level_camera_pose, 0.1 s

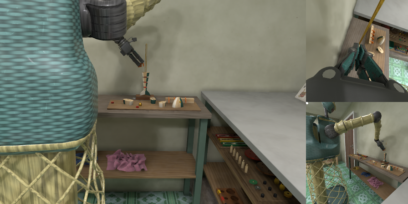R -78 222 1681, 68 73 5, 5 1 -100, 3. Base. Camera 463, 1 28 96, 100 -3 0
R480555670568573505505501400003 B500500500

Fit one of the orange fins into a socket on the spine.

R481560670568573505505501400000
